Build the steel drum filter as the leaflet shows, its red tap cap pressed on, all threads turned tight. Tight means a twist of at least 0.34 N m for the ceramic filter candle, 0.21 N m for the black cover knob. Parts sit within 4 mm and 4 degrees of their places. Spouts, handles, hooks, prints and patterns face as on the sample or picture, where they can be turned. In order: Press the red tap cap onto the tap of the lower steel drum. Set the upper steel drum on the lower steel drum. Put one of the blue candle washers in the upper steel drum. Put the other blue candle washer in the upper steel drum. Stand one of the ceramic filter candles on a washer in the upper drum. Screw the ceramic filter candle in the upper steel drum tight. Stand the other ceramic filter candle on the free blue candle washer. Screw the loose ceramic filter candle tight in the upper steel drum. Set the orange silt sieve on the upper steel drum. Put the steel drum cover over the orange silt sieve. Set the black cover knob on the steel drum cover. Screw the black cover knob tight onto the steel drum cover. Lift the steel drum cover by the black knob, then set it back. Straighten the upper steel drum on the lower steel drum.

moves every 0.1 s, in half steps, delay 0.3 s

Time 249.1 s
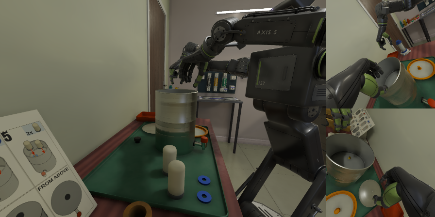C514 R517510463499600501410500456027t515518624i515576625m507544574r490540566l479539559e578481537 L527507396485594530540534415034t515480625i521425627m504436622r487433620l472429609e595481309

Lm500501494r500500485
Lm500500495r500500493l500499494
Lr500500498
Lm500499498r500500499l500500499
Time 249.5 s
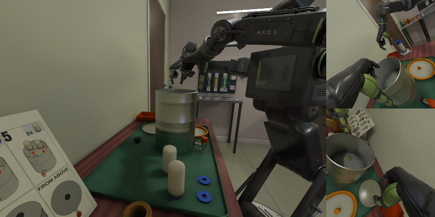C514 R517510463499600501410500456027t515518624i515576625m507544574r490540566l479539559e578481537 L527507396485594530540534415070t515511623i516396624m506457579r490460573l479462566e595481309

Ll500500499
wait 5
L506502484500500498500t500485502i499516500
L507508464498502496500t500484500i499518497
L510518436496502494500t500486498i500515494
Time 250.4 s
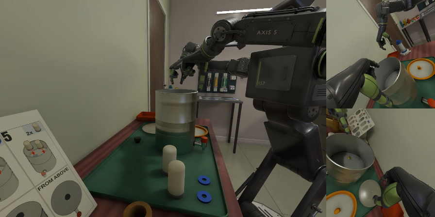C514 R517510463499600501410500456027t515518624i515576625m507544574r490540566l479539559e578481537 L527507396485594530540534415072t515512623i516395624m506456574r490460567l479461560e595481309

L512530418494502492500t500491493i500507493
L512552416492502490500t500493491i500505492e527522475
L512572424490504490500t500497495i500505493e522524481
L510586438490504490500t500495491i500503494e516530488
